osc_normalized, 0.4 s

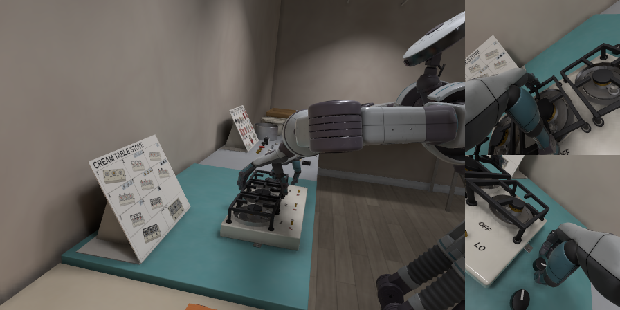R 588 -240 32, -1 0 -100, 98 18 -1, 44, tips 21 26 154, 30 90 155, 6 90 154. L 647 77 95, 1 1 -100, -100 0 -1, 119, tips 22 24 147, 31 -139 148, 6 -139 151. Base. Camera 480 1355 532, 22 -95 -24, -97 -24 8

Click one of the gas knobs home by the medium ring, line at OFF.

[0.001, -0.002, -0.036, 0.000, 0.000, 0.000, 0.65, -0.001, 0.049, 0.000, 0.000, -0.067, 0.000, 0.000, -0.047, 0.000, 0.000, -0.001, 0.006, 0.000, 0.000, 0.000, -1.00, 0.019, 0.050, -0.033, 0.001, -0.051, -0.029, 0.000, -0.060, -0.039, 0.000, 0.000, 0.000]
